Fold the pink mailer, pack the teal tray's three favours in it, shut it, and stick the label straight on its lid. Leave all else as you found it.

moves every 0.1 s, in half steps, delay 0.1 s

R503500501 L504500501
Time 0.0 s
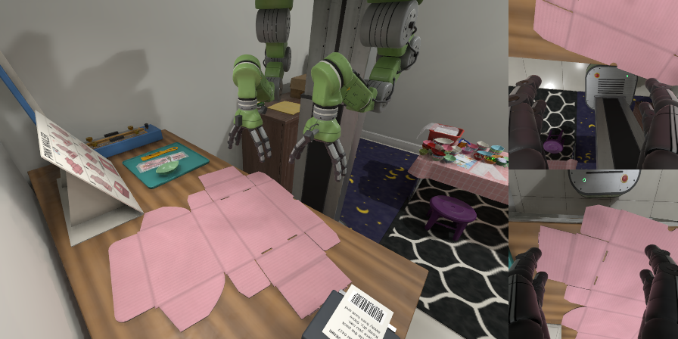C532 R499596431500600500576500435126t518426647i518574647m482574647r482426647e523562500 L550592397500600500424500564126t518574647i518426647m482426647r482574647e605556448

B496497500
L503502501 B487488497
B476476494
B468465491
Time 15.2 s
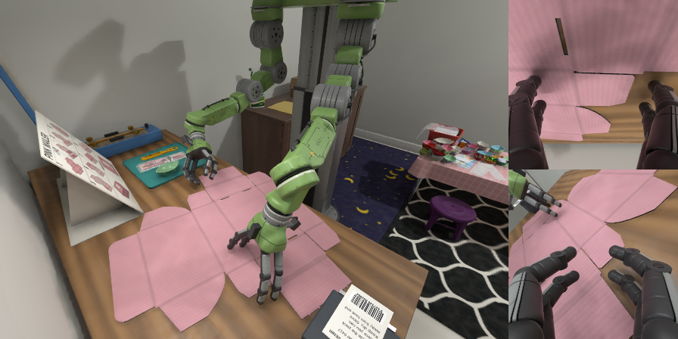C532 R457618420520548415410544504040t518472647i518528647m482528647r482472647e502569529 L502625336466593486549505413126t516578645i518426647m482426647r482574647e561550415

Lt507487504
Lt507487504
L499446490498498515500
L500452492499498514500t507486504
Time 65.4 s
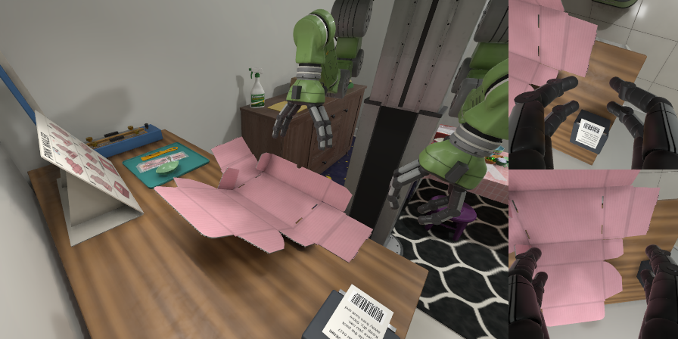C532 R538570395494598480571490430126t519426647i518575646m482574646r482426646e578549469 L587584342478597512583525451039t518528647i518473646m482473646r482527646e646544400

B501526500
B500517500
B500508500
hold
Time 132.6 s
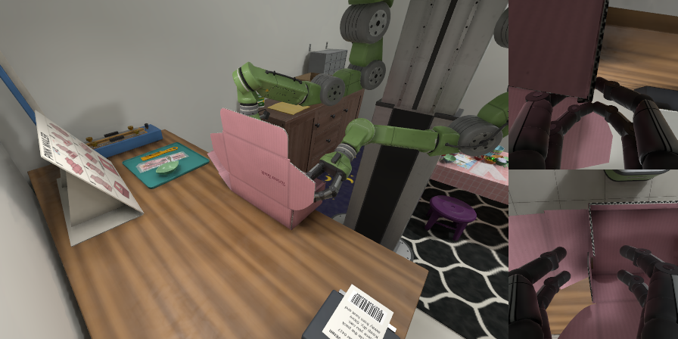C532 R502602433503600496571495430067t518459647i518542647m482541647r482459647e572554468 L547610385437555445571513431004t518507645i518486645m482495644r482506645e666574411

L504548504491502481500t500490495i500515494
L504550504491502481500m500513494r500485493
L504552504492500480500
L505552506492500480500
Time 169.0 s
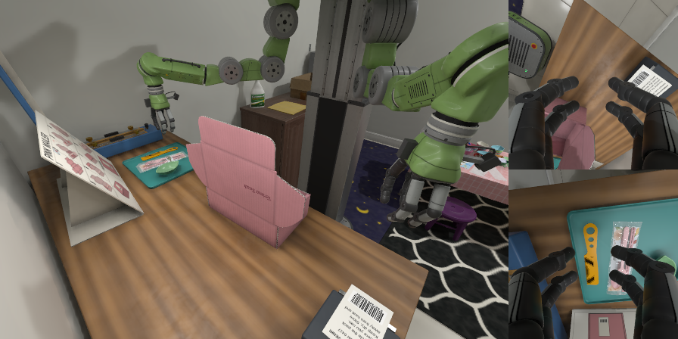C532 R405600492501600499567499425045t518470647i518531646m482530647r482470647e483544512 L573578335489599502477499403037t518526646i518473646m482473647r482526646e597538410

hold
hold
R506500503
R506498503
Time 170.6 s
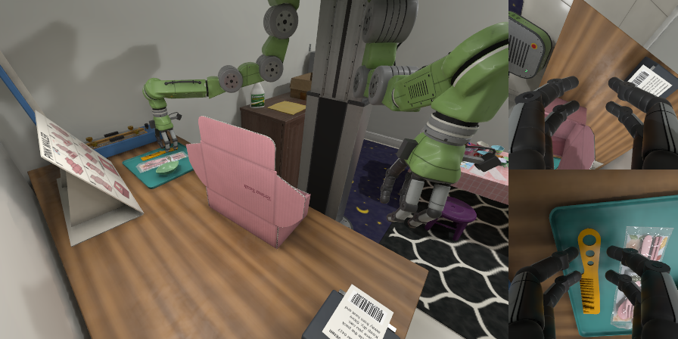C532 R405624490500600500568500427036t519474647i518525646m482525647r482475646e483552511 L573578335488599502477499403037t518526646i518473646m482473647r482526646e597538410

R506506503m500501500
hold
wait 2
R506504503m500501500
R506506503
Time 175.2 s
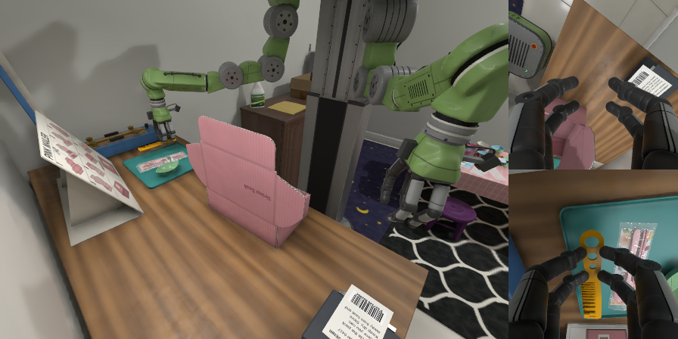C532 R404613490500600500568500426015t518485646i518516646m482513646r482486646e484549511 L573578335489599502477499403037t518526646i518473646m482473647r482526646e597538410

R519450493500502500500e482466481
R535440476499508499500
R557456455499516499500
R565476447497520500500
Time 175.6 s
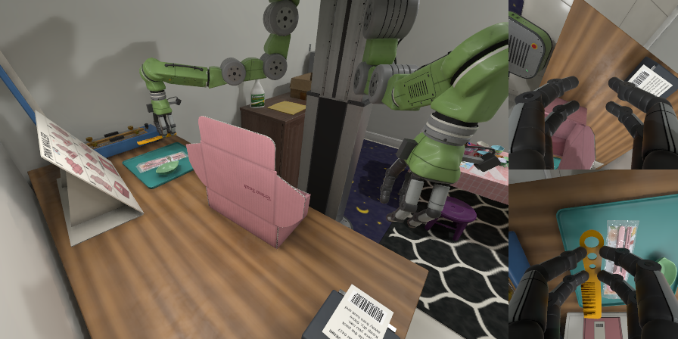C532 R410602485499600500563500423015t518485646i518516646m482513646r482486646e489544510 L573578335489599502477499403037t518526646i518473646m482473647r482526646e597537410

R558490451497520500500
R549496459499518499500
R546498462499516499500
R546500465499516499500
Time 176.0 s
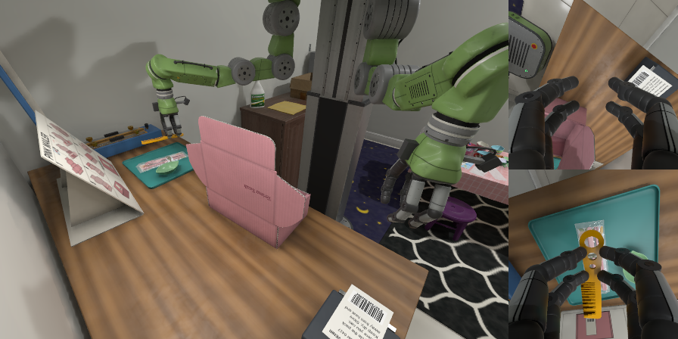C532 R420600474498600499552500415015t518485646i518516646m482513646r482486646e496544507 L573578335489599502477499403037t518526646i518473646m482473647r482526646e597537410

R546500465496516498500
R548498463496516498500
R548498463497516500500
R546498465499516499500
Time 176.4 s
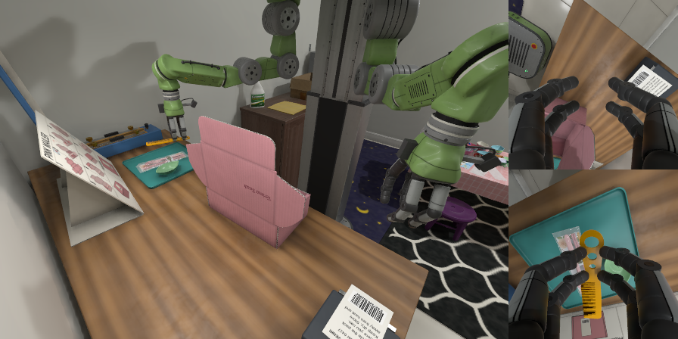C532 R428599466498600497543498410015t518485646i518516646m482513646r482486646e501544506 L573578335489599502477499403037t518526646i518473646m482473647r482526646e597537410

R546498465499516499500
R545498463497516500500
R544498465497514500500
R545498466499514499500e490504469
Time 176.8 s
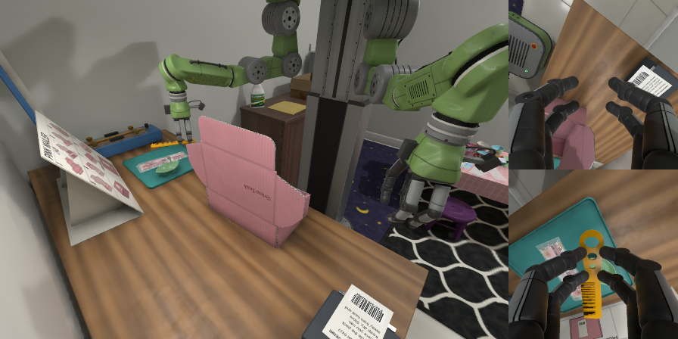C532 R438598456497600496531497405015t518485646i518516646m482513646r482486646e507543505 L573578335489599502477499403037t518526646i518473646m482473647r482526646e597537410

R546498465499516499500e490508469
R546498465497516500500e491504467
R545496463497516500500e490508466 Le487496471
R546500465497516500500e488512464 Le485496473
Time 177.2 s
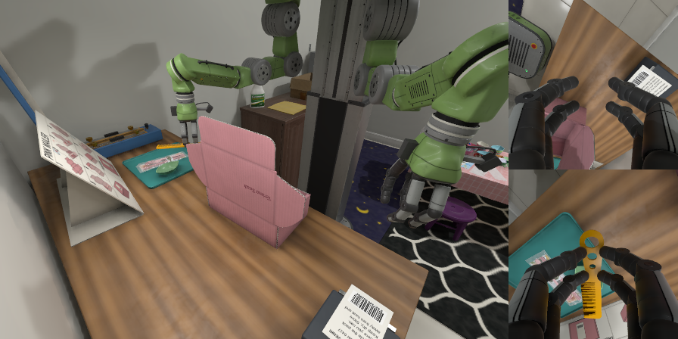C532 R445597448497600496521497402015t518485646i518516646m482513646r482486646e510544503 L573578335488599502477499403037t518526646i518473646m482473647r482526646e597537410

R545500466497516500500
R545498466497516500500
R546498467499516499500
R546500467499514499500
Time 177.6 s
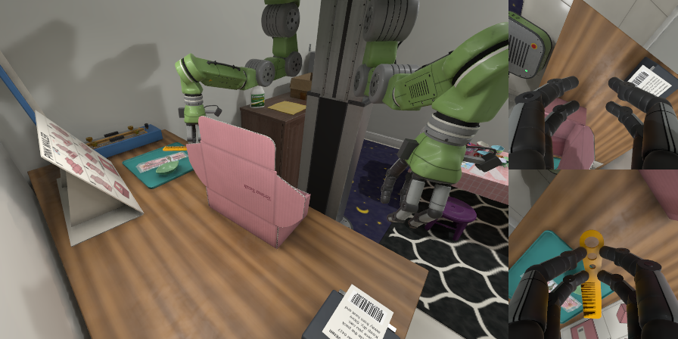C532 R454596440496600495509495401015t518485646i518516646m482513646r482486646e513545501 L573578335488599502477499403037t518526646i518473646m482473647r482526646e597537410

R546500467497514500500
R546502467497516500500
R546500467497516500500
R538500476497512500500
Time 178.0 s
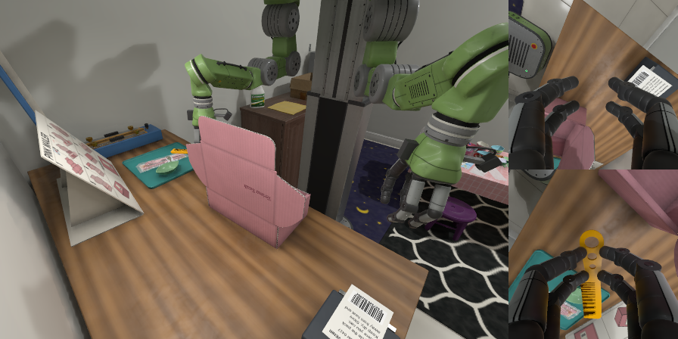C532 R464596430495600494496494400015t518485646i518516646m482513646r482486646e517543499 L574578335488599502477499403037t518526646i518473646m482473647r482526646e597537410

R520502492
R508502503499502499500
hold
R501504507
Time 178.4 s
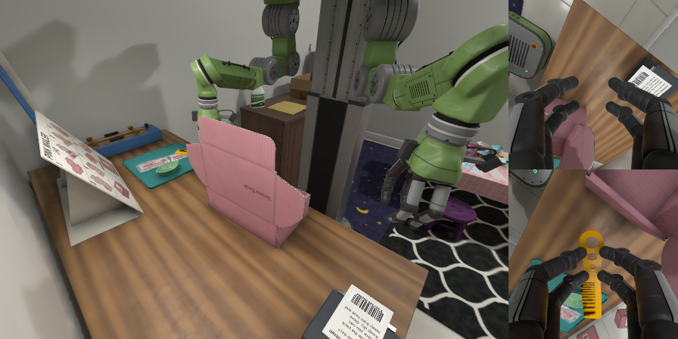C532 R467596428495600494493494400015t518485646i518516646m482513646r482486646e517543498 L574578335488599502477499403037t518526646i518473646m482473647r482526646e597537410

R511504498499504499500
R530502483497510500500
R545502472499514501500
R549504470499516501500
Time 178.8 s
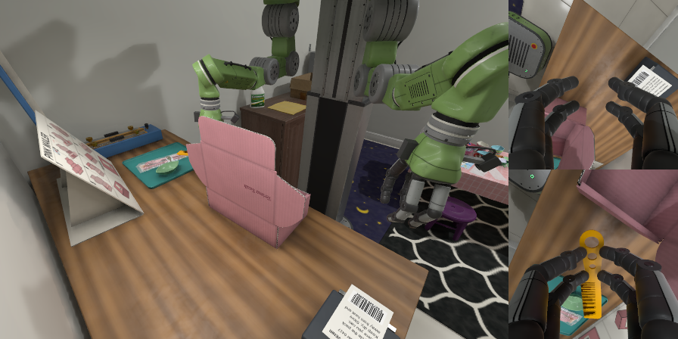C532 R471596424495600493487493401015t518485646i518516646m482513646r482486646e519542497 L573578335488599502477499403037t518526646i518473646m482473647r482526646e597537410

R549502470497516500500
R548502469496516498500
R548502469496516498500
R548502469497516500500
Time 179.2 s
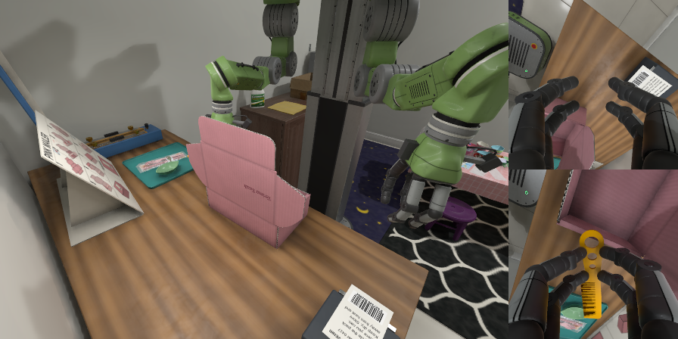C532 R480596416494600492476491403015t518485646i518516646m482513646r482486646e520542495 L574578335488599502477499403037t518526646i518473646m482473647r482526646e597537410

R548500469497516500500
R548502472496516498500
R546502470496516498500
R546502470499516499500
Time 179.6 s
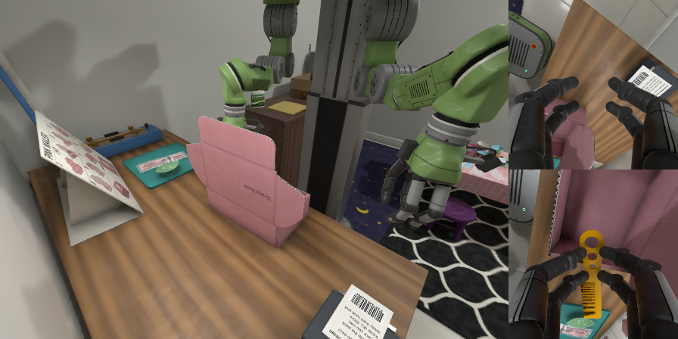C532 R490596407494599491463489408015t518485646i518516646m482513646r482486646e523540489 L574578335488599502477499403037t518526646i518473646m482473647r482526646e597537410

R548500469497516500500
R548502469496516498500
R548502472496516498500
R546500470497516500500
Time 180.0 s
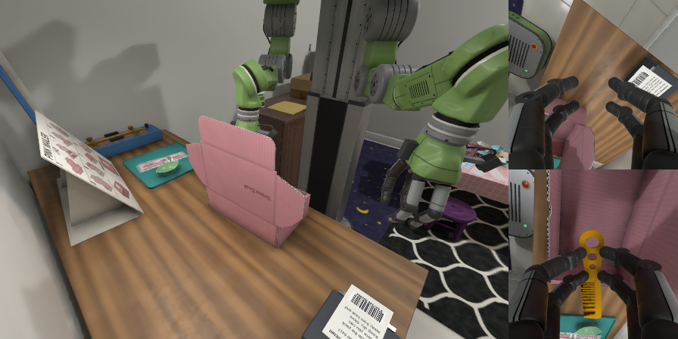C532 R500596399493599490452488413015t518485646i518516646m482513646r482486646e525538484 L574578335488599502477499403037t518526646i518473646m482473647r482526646e597537410

R552506465497520500500
R564512454496524498500
R556530458497520497500
R535554473500512497500
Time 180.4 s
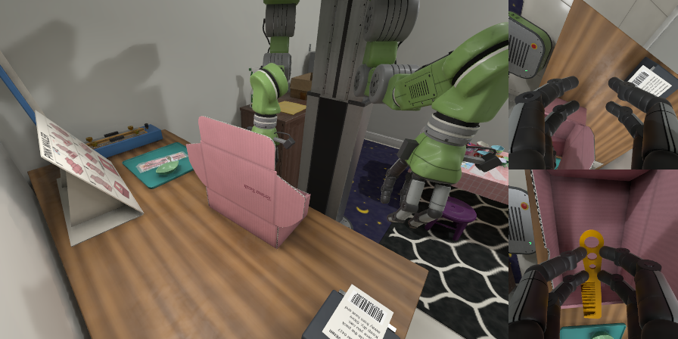C532 R511599389492599491439488422015t518485646i518516646m482513646r482486646e529537475 L574578335488599502477499403037t518526646i518473646m482473647r482526646e597537410

R514574489502506496500
R501584499503502494500
R496582504504500496500
R496568507503498497500
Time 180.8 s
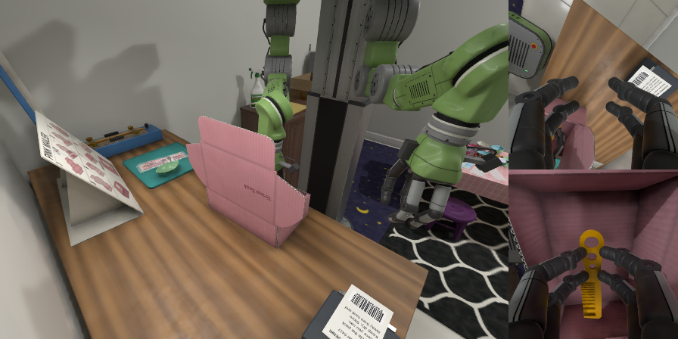C532 R513613386495600494437492423015t518485646i518516646m482513646r482486646e529540471 L574578335488599502477499403037t518526646i518473646m482473647r482526646e597537410

R498554507
R498544507
R500530508
hold
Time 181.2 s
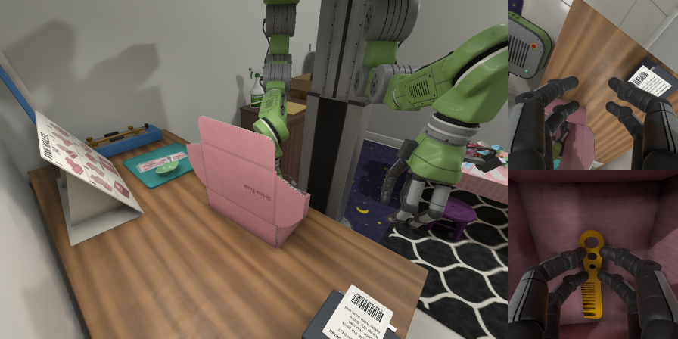C532 R512624386496600495437494422015t518485646i518516646m482513646r482486646e528543467 L574578335488599502477499403037t518526646i518473646m482473647r482526646e597537410

hold
R500504511
R500498511499500499500t500502499i500495498m500493497r500508497e486504480
R500472511t500496500i500503500m500504499r500497499e488506484
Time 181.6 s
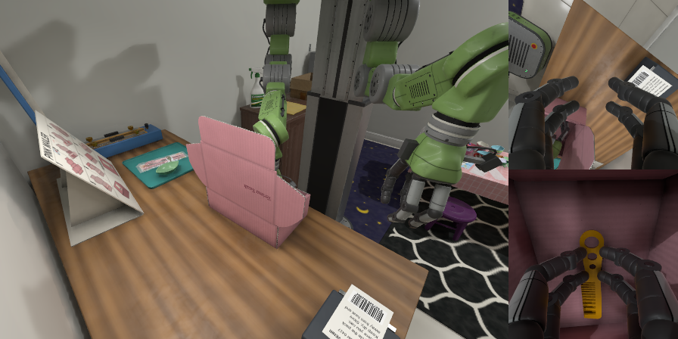C532 R512625386496600495437493423015t518485646i518516646m482513646r482486646e528544468 L574578335488599502477499403037t518526646i518473646m482473647r482526646e597537410

R501440510t500491501i500508501m500511500r500490500
R505422511497502503500t500491501i500510501m500512500r500489500
R509418516496502504500i500507501m500509501
R516418523494500505500
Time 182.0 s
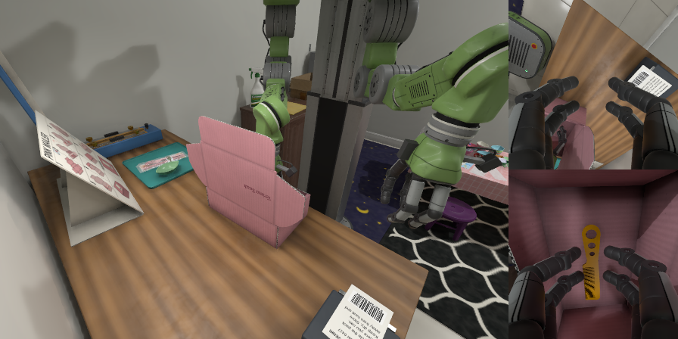C532 R512612387495600493437491423030t518477646i518523646m482522646r482477646e528544471 L573578335488599502477499403037t518526646i518473646m482473647r482526646e597537410

R519422529493500507500r500499500
R513452523496500504500
hold
hold
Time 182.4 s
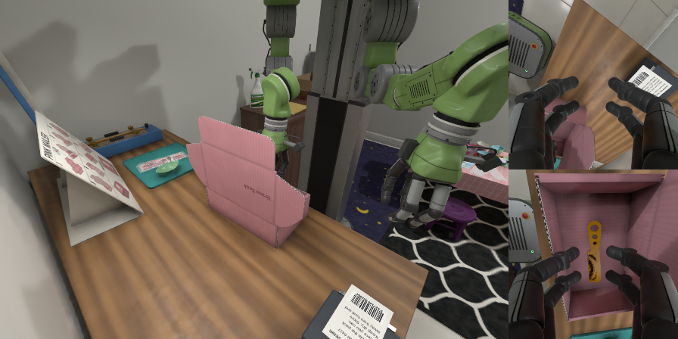C532 R515599390491599488437485424033t518476647i518524647m482524646r482475646e531540478 L574578335488599502477499403037t518526646i518473646m482473647r482526646e597537410

R501502504
hold
hold
R501500510
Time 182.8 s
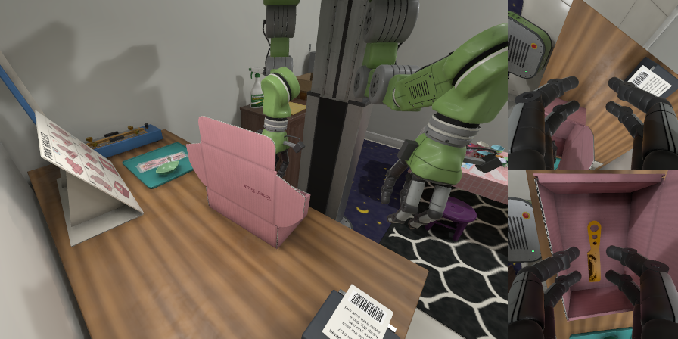C532 R515599390492599489437486424033t518476647i518524647m482524646r482475646e531540478 L573578334488599502477499403037t518526646i518473646m482473647r482526646e597537410

R501500510
hold
R501502507
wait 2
Rt500498501i500503501m500502501r500498501
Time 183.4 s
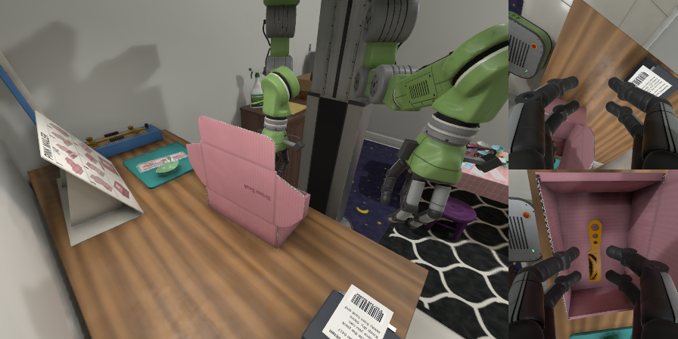C532 R515599391492599489437486424033t518476647i518524647m482524646r482475646e531540478 L574578335488599502477499403037t518526646i518473646m482473647r482526646e597537410

Rt500486504i500514504m500514504r500486504
Rt500470504i500532504m500532504r500468504
Rt500457500i500542500m500542500r500458500
Rt500468497i500536496m500536496r500464496
Rt500479495
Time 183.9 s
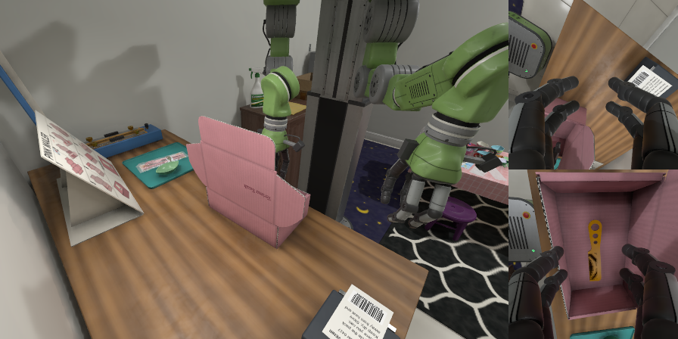C532 R515599391492599489437486424091t518446651i518553651m482553651r482447651e531540478 L574578335488599502477499403037t518526646i518473646m482473647r482526646e597537410

hold
hold
hold
Rt500501500
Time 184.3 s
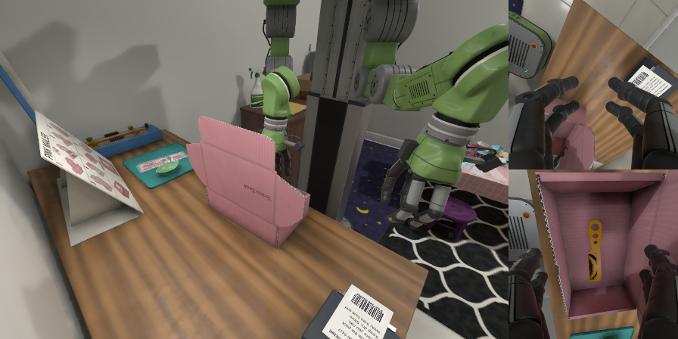C532 R515599391492599489437486424126t518425646i518574647m482574647r482426646e531540478 L574578335488599502477499403037t518526646i518473646m482473647r482526646e597537410

R478502523501492501500t500503500i500499500m500499500r500501500
R438500553503478500500t500507502i500493503m500493503r500507503
R406498575503468500500t500503500i500498500m500498500r500502500
R394498583504464502500t500504500i500497500m500496500r500504500e454522521 Le487498471
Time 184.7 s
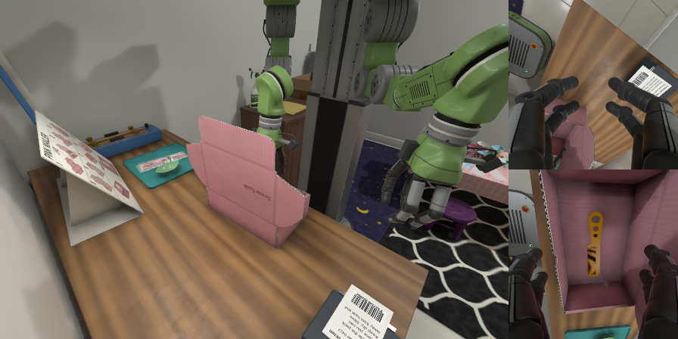C532 R507598397493599489445487417125t518430647i518571648m482571648r482429648e527542486 L574578334488599502477500403037t518526646i518473646m482473647r482526646e597537410

R396498585507464502500i500493498m500493498r500507498
R397498583507464502500t500503500m500498499r500503499
R397498580507464502500t500507500i500491499m500495499r500506499
R396500582506464503500t500508500i500496500m500496500r500505500
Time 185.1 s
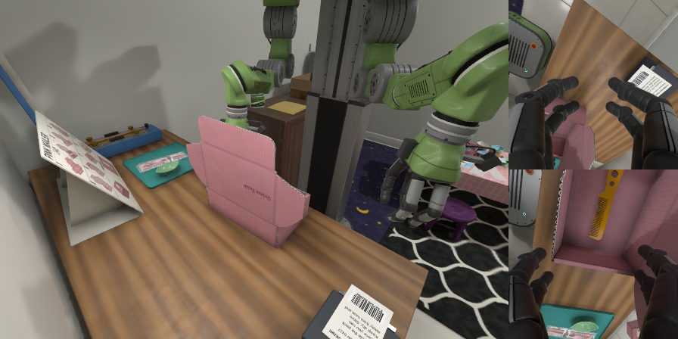C532 R487597412495599491466489406115t518433647i518564647m482565647r482435647e523544493 L573578335488599502477499403037t518526646i518473646m482473647r482526646e597536410

R396500582506464503500t500509500i500495500m500491500
R396500582507466502500t500506500i500495500m500495500r500505500
R396502579507466502500t500501500m500496500r500505500
R396504576504464502500i500497500m500496500r500505500
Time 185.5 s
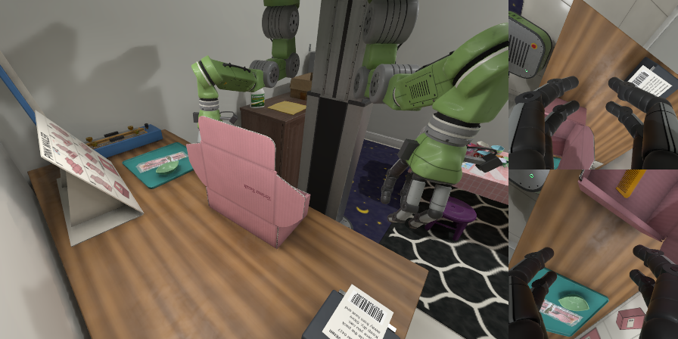C532 R465596429496600493492493401099t518443647i518558647m482558647r482440647e516545498 L574578335488599502477499403037t518526646i518473646m482473647r482526646e597537410

R397504572504462502500t500500499i500498500
R399506571504462502500t500503500r500502500
R397508569504462502500t500501500i500496500m500497500r500504500
R397510569504462502500t500505501i500490501m500491501r500510501
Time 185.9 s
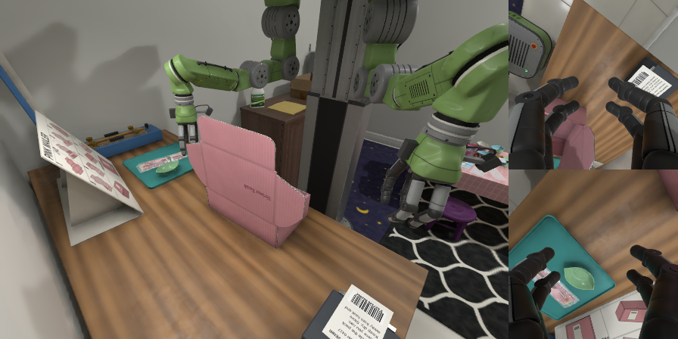C532 R440597446498600495523496403094t518444647i518555647m482554647r482445646e503546499 L573578335488599502477499403037t518526646i518473646m482473647r482526646e597537410

R397508569504462502500t500501500i500498500m500499500r500502500
R399508568504462502500i500503500m500502500r500497500
R399508568503462500500
R399506568503464500500
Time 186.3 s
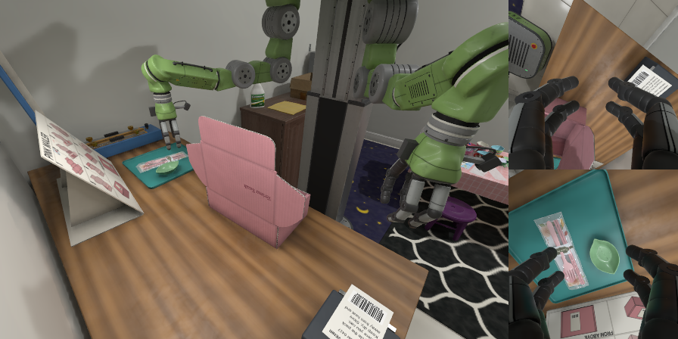C532 R421599458500600498547498412089t518446647i518551647m482551647r482449647e492545500 L573578335488599502477499403037t518526646i518473646m482473647r482526646e597537410

R422504554504472502500r500499500
R465500527503486503500
hold
hold
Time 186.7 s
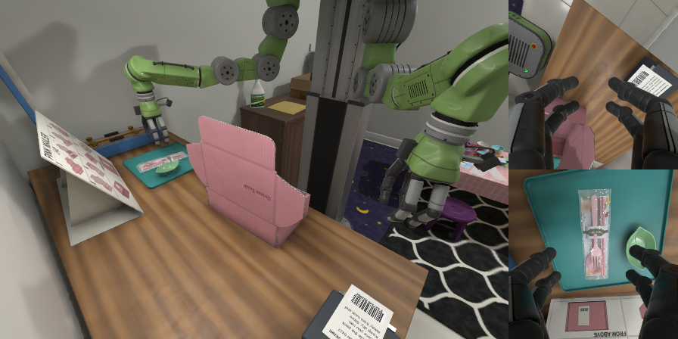C532 R404601469502600500563499423092t518446647i518554647m482554647r482446647e479542501 L573578335489599502477499403037t518526646i518473646m482473647r482526646e597537410

hold
R504542502
R503584503499500501500e472512479
R503598503
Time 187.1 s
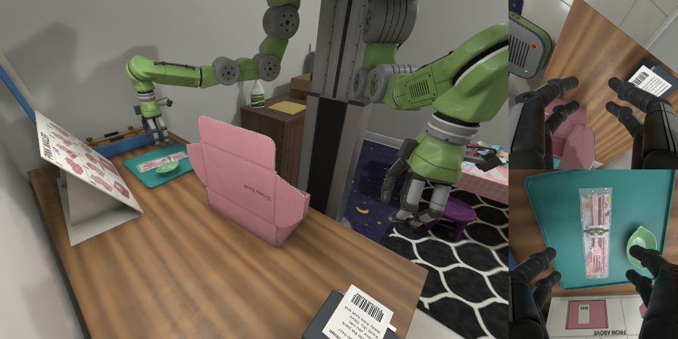C532 R405603469500600500563500423092t518446647i518554647m482554647r482446647e479543501 L574578335488599502477499403037t518526646i518473646m482473647r482526646e597537410

R506586503500500503500
R508570503
R507552504
R501528510
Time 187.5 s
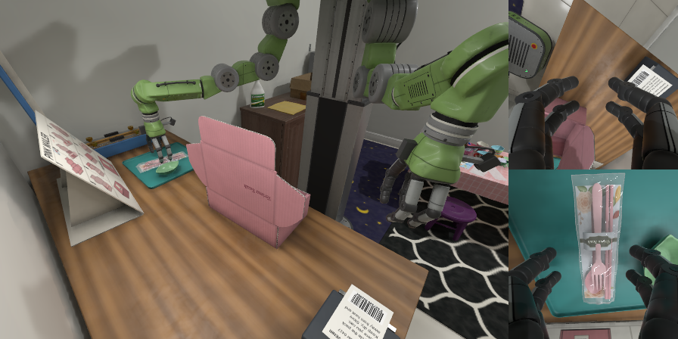C532 R404623468500600500564500423092t518446647i518554647m482554647r482446647e478550500 L573578335489599502477499403037t518526646i518473646m482473647r482526646e597536410

R497510520
R494498522
R494498522499502501500
R494500522
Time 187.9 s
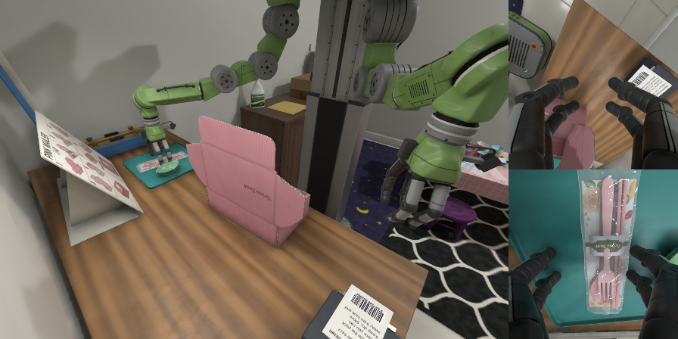C532 R402625471500600500564500423092t518446647i518554647m482554647r482446647e477550501 L573578335488599502477499403037t518526646i518473646m482473647r482526646e597536410

R495500521t500504500i500498500m500498500r500502500
R505496509t500506500i500495500m500496500r500505500
R517496495t500508500i500493500m500493500r500507500
R522496488t500510497i500489496m500489496r500511496
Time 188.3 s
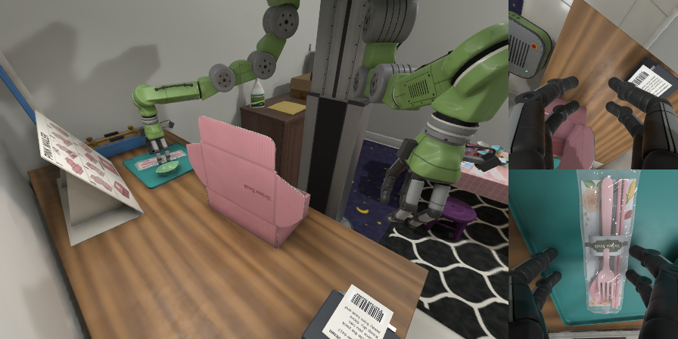C532 R400625474499600500563500422088t518449647i518552647m482552647r482448647e476549502 L573578335489599502477499403037t518526646i518473646m482473647r482526646e597536410

R520496489t500508496i500488492m500489493r500512492
R516498493t500506495i500491492m500491492r500509492
R511500500t500505493i500495493m500495493r500505493
Rt500504497i500498501m500498501r500502501
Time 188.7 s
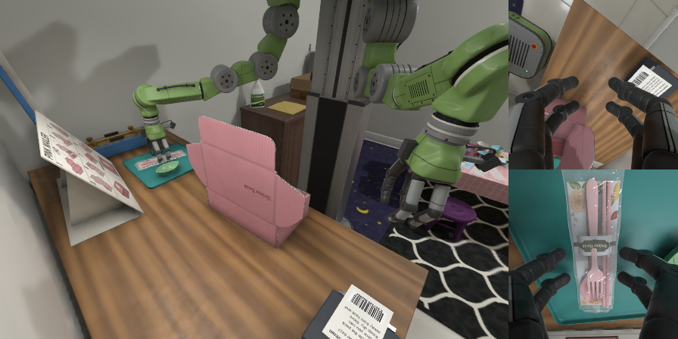C532 R402624471499600500563500422063t518459643i518538640m482539641r482462640e478550501 L573578335488599502477499403037t518526646i518473646m482473647r482526646e597536410

Rt500506498i500494500m500494500r500506500
Rt500501498i500499498m500499498r500501498
R508500503t500501500i500498499m500497499r500502499
Rt500503500i500493497m500493497r500507497
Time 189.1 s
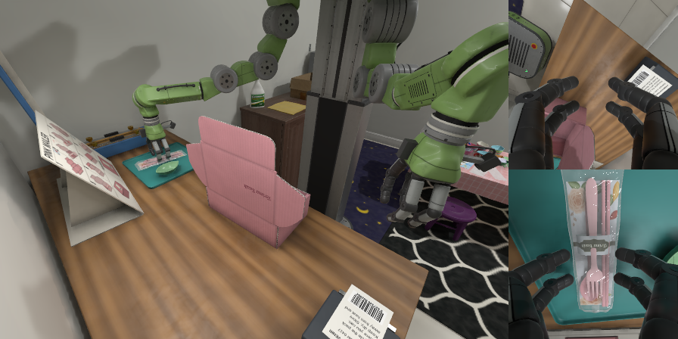C532 R402624471499600500563500422052t518465639i518534638m482534639r482466638e478550501 L573578335489599502477499403037t518526646i518473646m482473647r482526646e597536410

Rt500500498i500502499m500501498r500499499
Rt500502499i500497499m500498499r500503499
Rt500497497i500505499m500505499r500495499
R507502504
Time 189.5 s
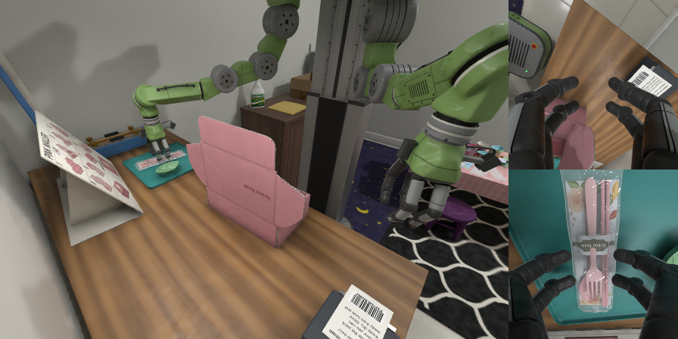C532 R402624471499600500563500422050t518466637i518532636m482532636r482468636e478550501 L573578335489599502477499403037t518526646i518473646m482473647r482526646e597536410

Rt500498499
R510502505r500498500
hold
hold
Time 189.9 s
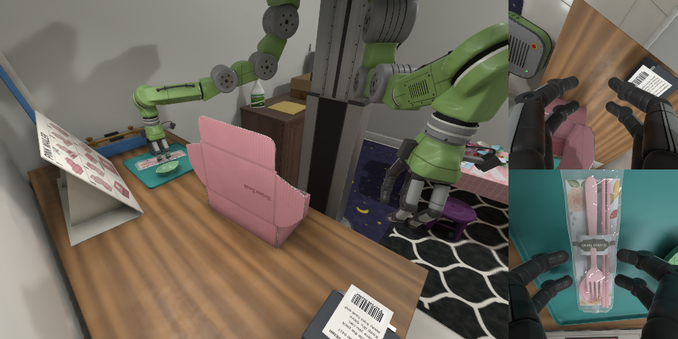C532 R402625471499600500563500422055t518464636i518535635m482536636r482465635e478550501 L573578335489599502477499403037t518526646i518473646m482473647r482526646e597536410

hold
R507500504
Re465466478
R508506506
R511510506
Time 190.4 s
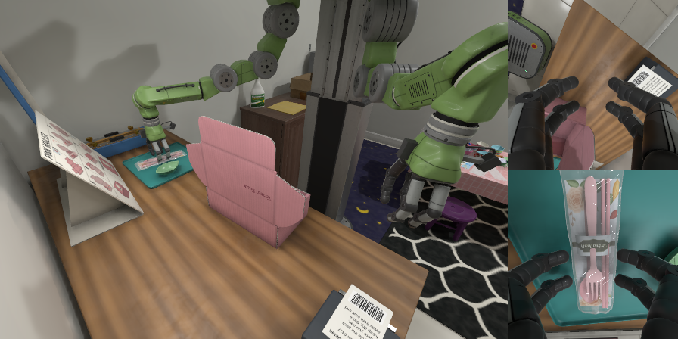C532 R402625471499600500563500422055t518464636i518536635m482536636r482464636e477549501 L573578335489599502477499403037t518526646i518473646m482473647r482526646e597536410

R514516506501500499500
R510510505
R510506505
hold
